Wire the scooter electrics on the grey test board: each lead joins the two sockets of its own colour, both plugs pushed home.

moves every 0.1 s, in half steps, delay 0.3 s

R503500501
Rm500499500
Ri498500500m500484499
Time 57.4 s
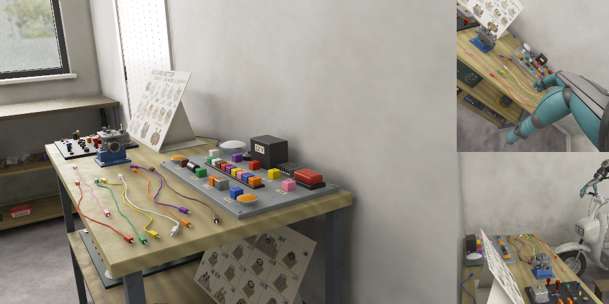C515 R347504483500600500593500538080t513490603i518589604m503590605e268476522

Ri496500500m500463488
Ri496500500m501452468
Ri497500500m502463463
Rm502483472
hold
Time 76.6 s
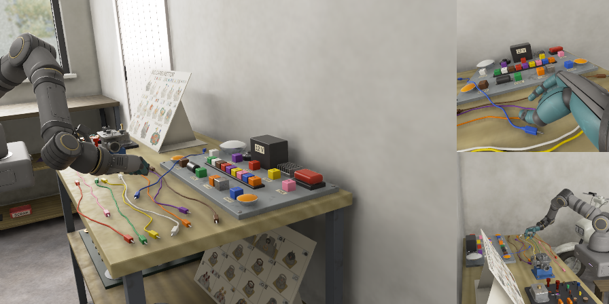C515 R443574504506559580600500492012t513522604i512557605m506536562e382500519

R539468618500504500500
R539478618500504500500
R540486620500504500500
R540494620500504500500
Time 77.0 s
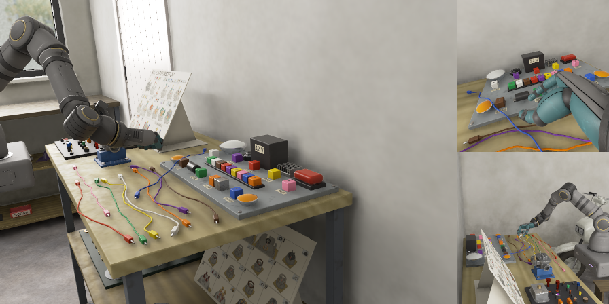C515 R451566525508560580599500490012t513522604i512557605m506536562e377491532

R540502622500504500500
R540510620499504498500
R540516620499504498500
R537524618500506500500
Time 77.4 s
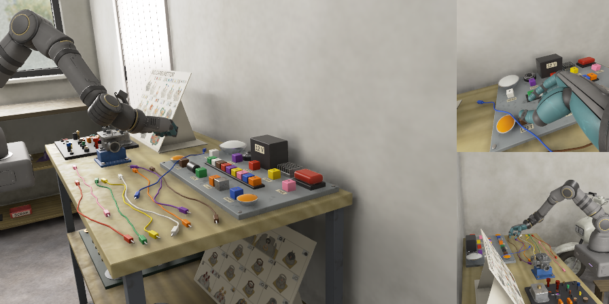C515 R458564548510560580599500487012t513522604i512557605m506536562e375488541

R536532617
R534544611500506500500
R534556605e520550552
R529562589497504499500
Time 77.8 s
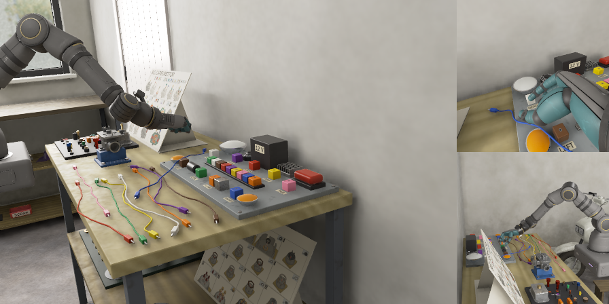C515 R465568571512560579599500484012t513522604i512557605m506536562e376491549

R522562569497504499500
R513552542500504500500
R508536523
R503520509
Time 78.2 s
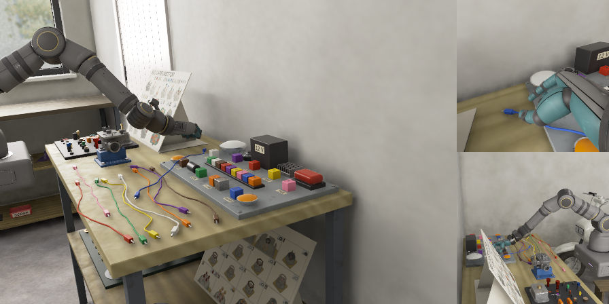C515 R470579588514560578598500482012t513522604i512557605m506536562e379501558

hold
hold
hold
hold
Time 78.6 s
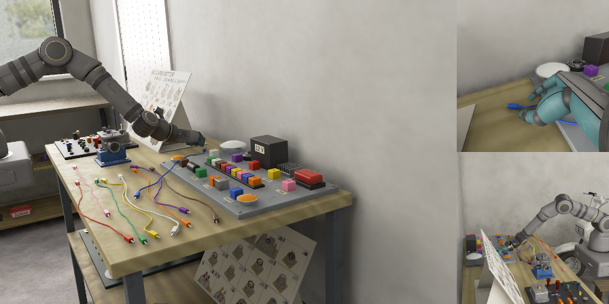C515 R471585591515560579598500481012t513522604i512557605m506536562e381505559

hold
hold
R501498497
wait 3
R505504509500498500500
R512508521500496500500
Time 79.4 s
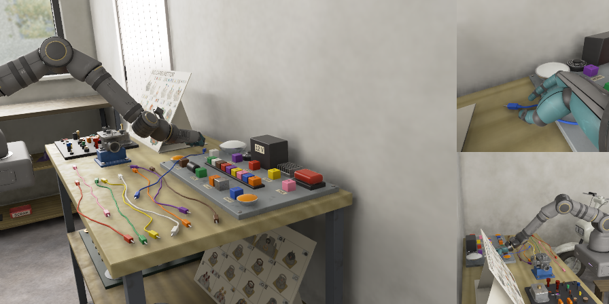C515 R471584591515560579598500481012t513522604i512557605m506536562e381505559

R521516537500492500500
R527524546500490500500
R524530538500490500500
R516530526500492500500
R506522513
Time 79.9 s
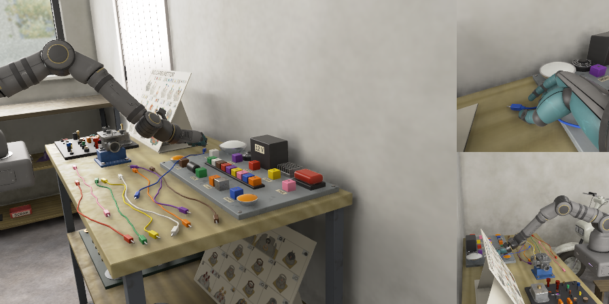C515 R474587596512560579599500485012t513522604i512557605m506536562e383511560

R501514504
hold
hold
hold
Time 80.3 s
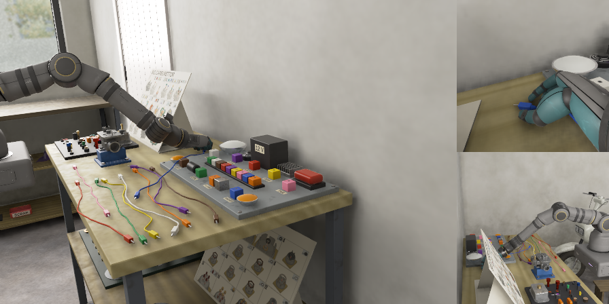C515 R476592601509560579599500489012t513522604i512557605m506536562e385517560

Rt500503500i500498500
Rt500505500i501496500
hold
Rt499504500i500496500
Rt500504500i500496500
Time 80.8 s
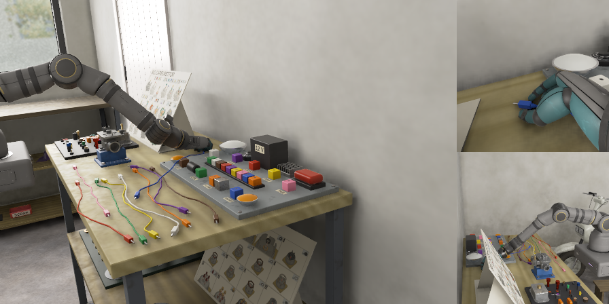C515 R476592601509560579599500489009t513524604i513556605m506536562e385517560

Rt500504500i500496500
Rt500504500i501496500
Rt499504500i500496500
Rt500503499i500497499
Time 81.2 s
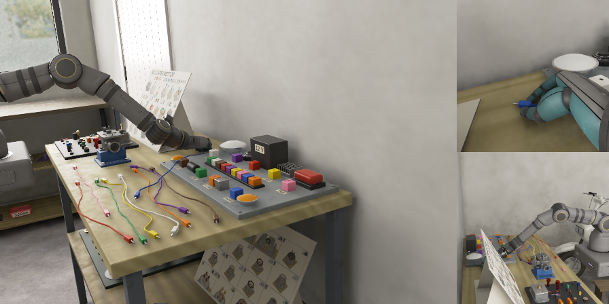C515 R476592601509560579599500489002t513529605i513551605m506537562e385517560

Rt500508497i501493497m500500498
Rt501512495i502488495m500500497
Rt501513495
Rt501510496i502490496m500500497
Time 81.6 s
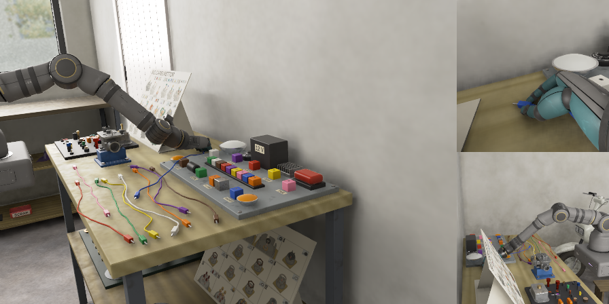C515 R476592601509560579599500489000t513530605i513549605m506537562e385517560

Rt500506498i501494498m500500497
Rt500504499i501495499
Rm500500497
hold
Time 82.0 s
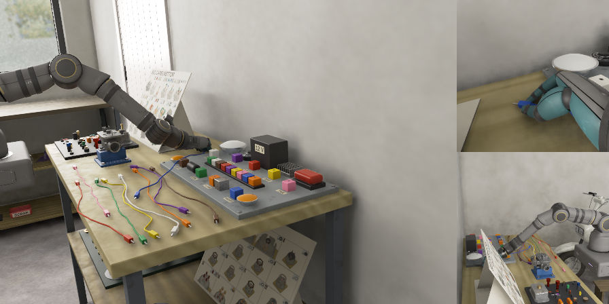C515 R476592601509560579599500489000t513531604i514549605m506537558e385517560

Rm500500498
R503498501
R506494504
R515484512499498498500
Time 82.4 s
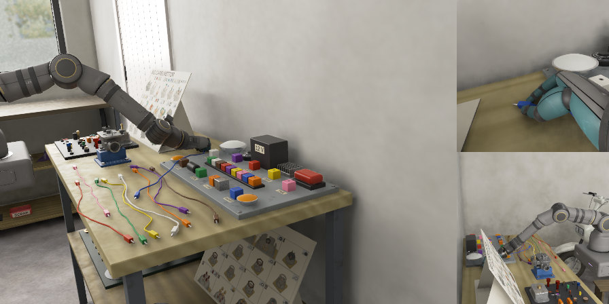C515 R476592601509560579599500489000t513530604i514549605m506537556e385517560

R526470521
R538444529492494494500
R545416531483486489500
R540392522475480483500
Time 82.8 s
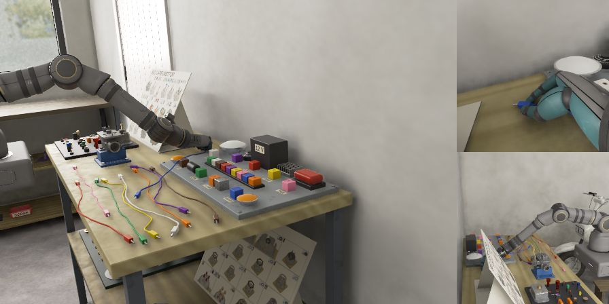C515 R479590603508560579599499490000t513530604i514549605m506537555e385518560

R524382502472476480500
R502382476470476481500
R482394449470474481500
R467414431470476481500t501506498e467418490
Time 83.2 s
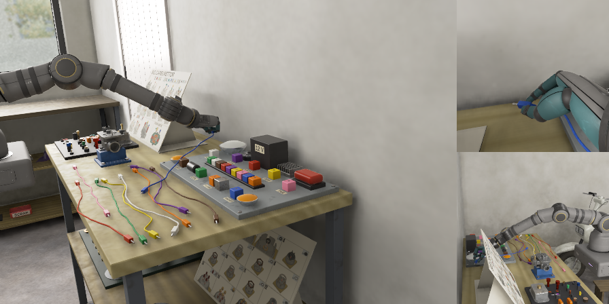C515 R486572607506570571599490502000t513530604i514549605m506537555e385515560

R461440425473478482500t502507498i501494498e466428488
R462466435478482486500t502509497i501492497m500501499
R471484453487488492500t501510497i501491497m500501498
R484496472492492496500t501511496i501490496
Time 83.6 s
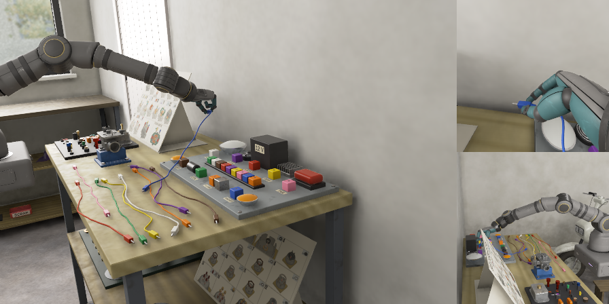C515 R481555595506582557596479520000t513530604i514549605m506537555e379501558

R494500487t501507498i501494498
Rt501505499i501496499
Rm500500501
hold
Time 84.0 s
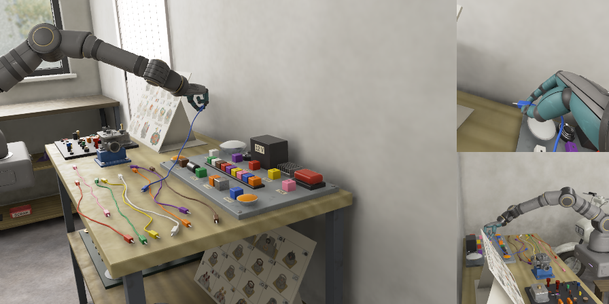C515 R477554588506585552593477527000t514531604i513549605m506538553e377496556

Rt500505498i500494498
B500493500
B500481500
B501467500
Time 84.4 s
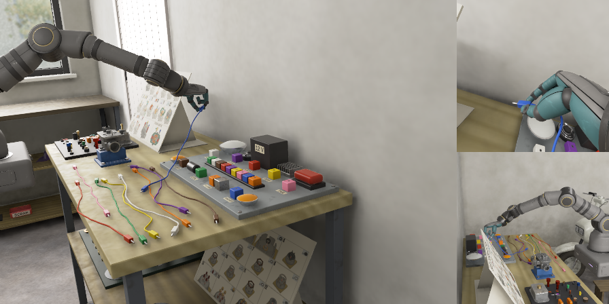C515 R477554588506585552593477527001t514531604i513550605m506538554e377496556

B501456500
B501447500
B501440501
R499498498 B501437501
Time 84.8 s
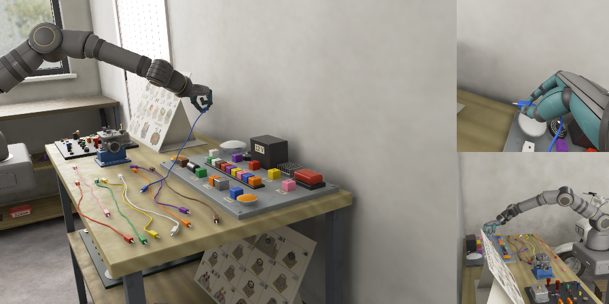C515 R483554578506585552593477527001t513530604i513549605m506538554e383496545

B501437500
B501440500
B501445500
B501454500
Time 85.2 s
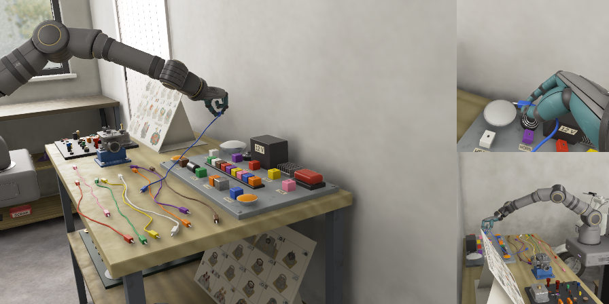C515 R496554555506585552593477527001t514530604i513549605m506538554e396496523

B500466500
B500479500
hold
hold
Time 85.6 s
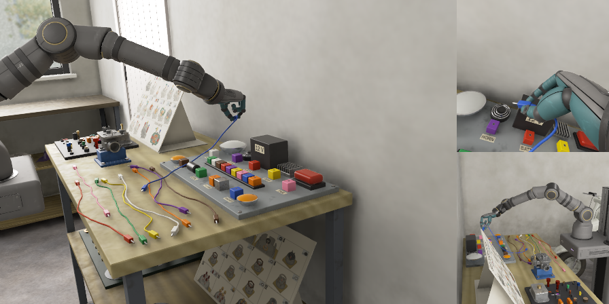C515 R506554537506585552593477527001t513530604i513549605m506538554e405496505

hold
hold
hold
hold
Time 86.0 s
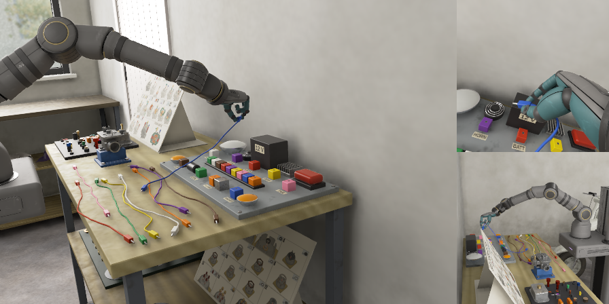C515 R507554536506585552593477528001t513530604i513549605m506538554e406496503

hold
R501500496497498499500
R501500491494496496500
R501502485489492493500
R502504480484486491500
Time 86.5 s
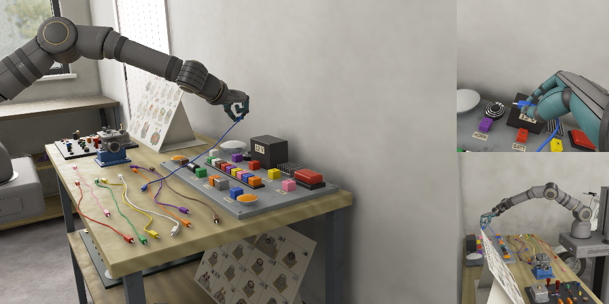C515 R507554536506585552593477528001t513530604i513549605m506538554e406496503

R501504472478480486500
R501506468473478482500
R502506463470476481500
R502508463470476481500
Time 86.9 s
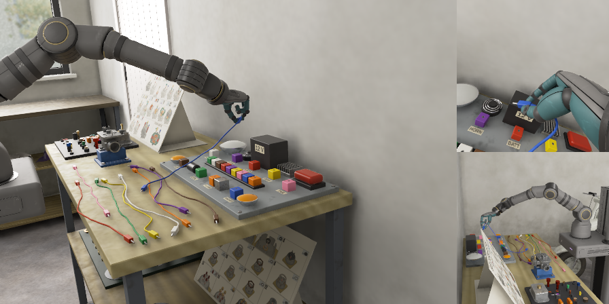C515 R507554533507589545590475536001t513530604i513549605m506538554e407497502

R502510463470474481500
R502510463470474481500
R502510463470474481500
R500512464469474479500
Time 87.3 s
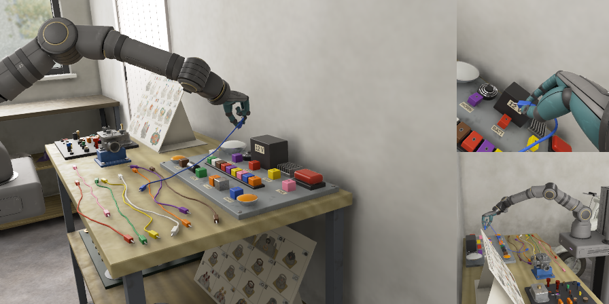C515 R508556526513595530579472554001t513530604i513549605m506538554e408497501

R500514464469474479500
R500514464470476481500
R501516466468476481500
R500520468468476481500e501504504
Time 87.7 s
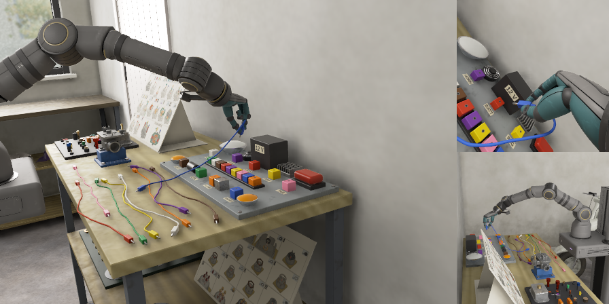C515 R508558518522597514565475572001t513530604i513549605m506538554e409497499

R500524470469474479500e501504504
R499528473470474481500
R498532477470476481500
R499536484470476481500
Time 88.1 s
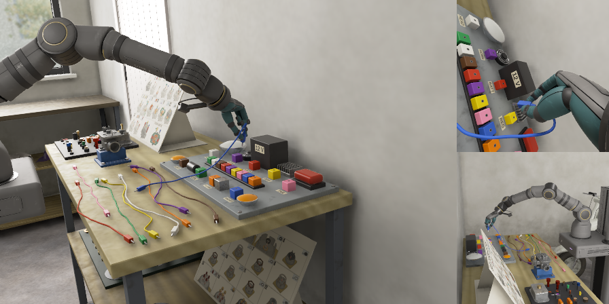C515 R509562511534594499549484585001t513530604i513549605m506538554e409497499

R499538490476480485500
R499538492482486489500
R499530496492492494500
R499520498497496497500
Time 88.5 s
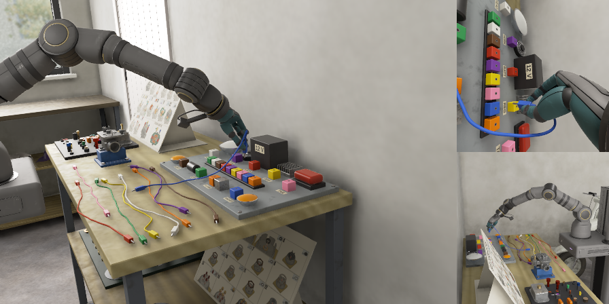C515 R509568507547587488533496594001t513530604i513549605m506538554e409498500

R500510500
hold
hold
hold
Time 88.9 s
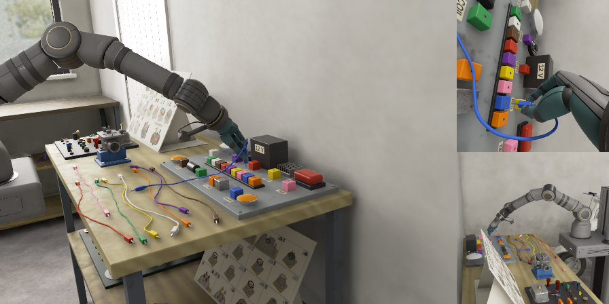C515 R509573506551585485528500596001t513530604i513549605m506538554e410500499

R500502500
R502504499502500499500
R501510497503500497500
R503514497505500496500
R501514497
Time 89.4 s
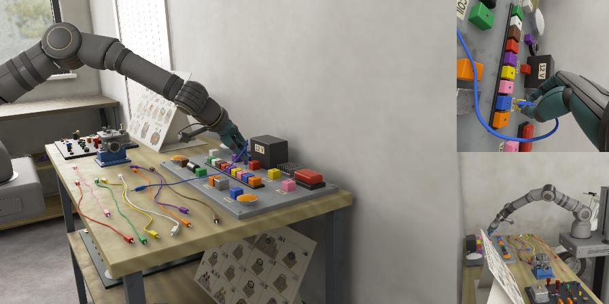C515 R509574507551585485528500596001t513530604i513549605m506538554e410500499

R504510499504500499500
R503508501
R505506502
R503506501
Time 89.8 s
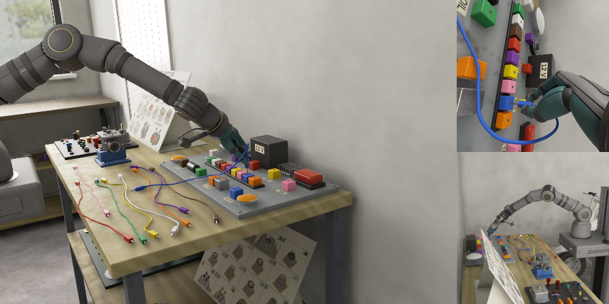C515 R510576506553584487528497596001t513530604i513549605m506538554e411501498

R503504501
R502506499
R500508500
hold
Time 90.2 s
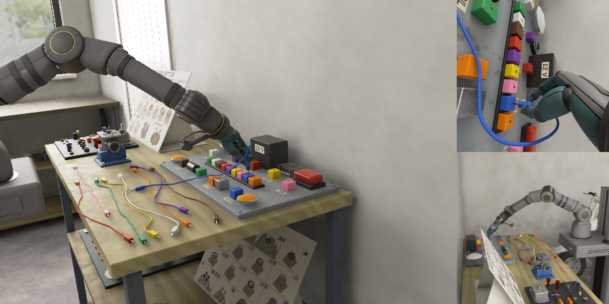C515 R510578507553584488528496596001t513530604i513549605m506538554e412502498

hold
Rt500506499i501493498
Rt501507498i502491497
Rt501509497i502490496m500500499
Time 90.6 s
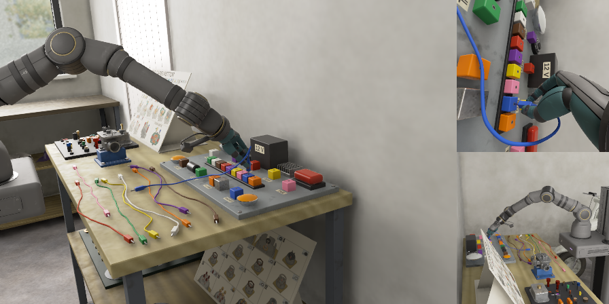C515 R510578507553584488528496596001t513530604i513549605m506538554e412502498

R501504497t502514495i502485494
R501510496t503523490i504478489
R500516494t504526488i505475487
R498520494
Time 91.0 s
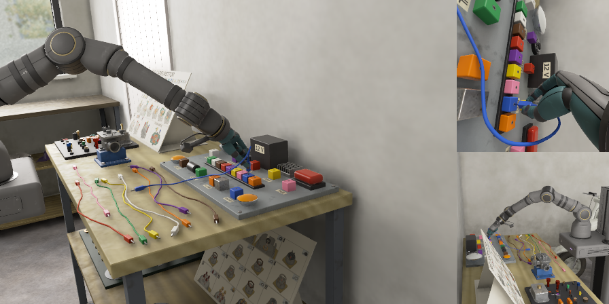C515 R510578507553584488528496596000t512531604i514548605m506538554e412502498

R500518494
R500520494
R501522496t506524488m500500499
R500522494
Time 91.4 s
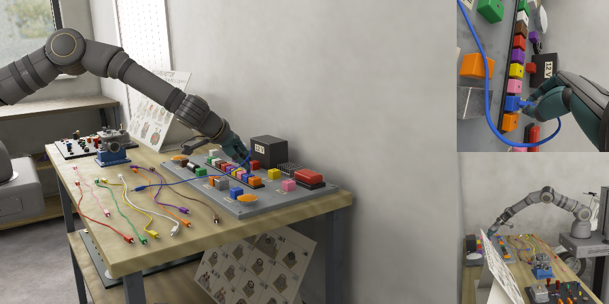C515 R510580506553584489528496596000t511532604i513548605m506538553e413503498

R499520492
R502522493
R502524493
R504524492
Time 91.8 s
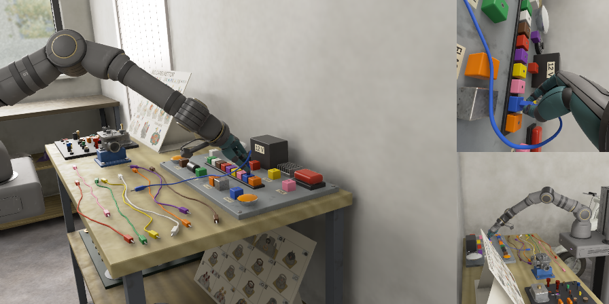C515 R510581506553584489528495596000t511533603i513549605m506538553e413504497

R502520493t508522489
R501512497
R503506501t506523489
R503500501
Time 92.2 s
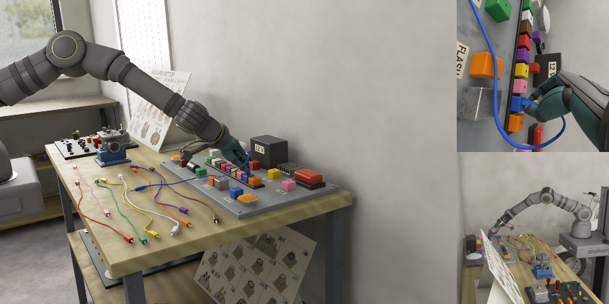C515 R510583506554584489528495596000t510533603i513549605m506538552e414504497

R502496499
hold
R502498499
Rt504520492i503480491
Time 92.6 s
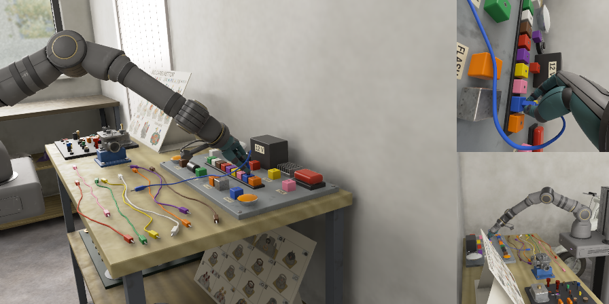C515 R510582506553584488528496596000t510533603i514549605m506538552e413504497

Rt503512496i502487495
Rt503511496i501489496
hold
Re500496489
Re502492480
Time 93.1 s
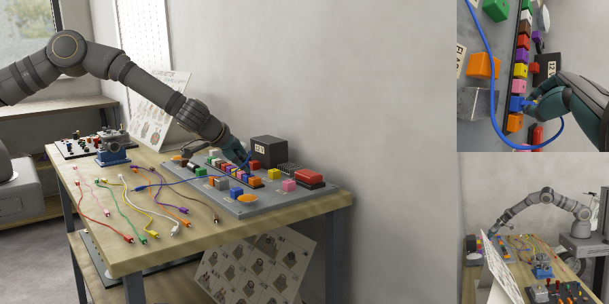C515 R510582506553584488528496596000t511532604i514549605m506538552e413504497

hold
Rt502512496
Rt502515494i502485494
Rt503518493i503483493
Rt504521491i504480491
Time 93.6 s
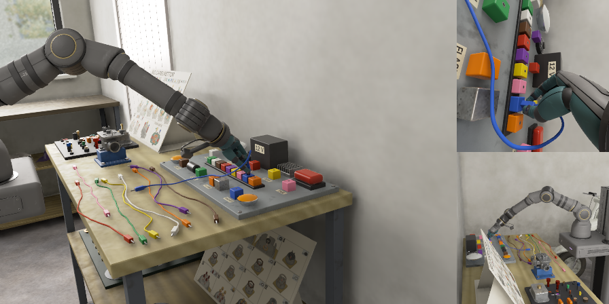C515 R510582506553584488528496596000t511532604i514549605m506538552e413503495

Rt504523489i504478489
Rt502515494i501485494
Rt500503499i501496499
Rt500499500i501501500
Rt500498500i501502500
Rt500498500i500502500
Rt500498500i500502500
Rt501494500i500506500m500499502
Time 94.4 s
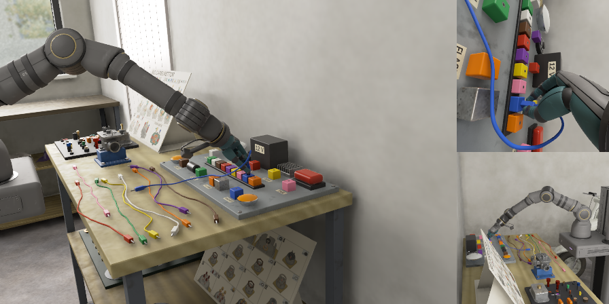C515 R510582506553584488528496596001t511530604i514551605m506538552e413503495

Rt501494500i499505500m500499506
Rt502494501m500498506
Ri499501500m500499506
Rm499500505
hold
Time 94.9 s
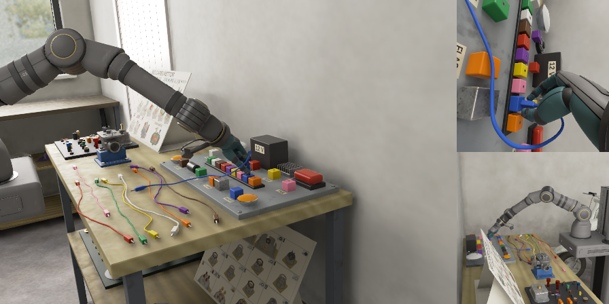C515 R510582506553584488528496596009t511525604i514556605m506537556e413503495

R500498500
R496494501
R490486501
R480470505499498504500
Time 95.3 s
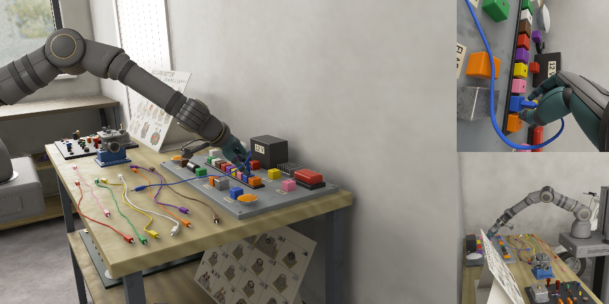C515 R510582506553584488528496596012t512522605i513557605m505536562e413503495

R470454511497494510500
R455442522496486520500
R442440533493480530500
R433446545492478537500
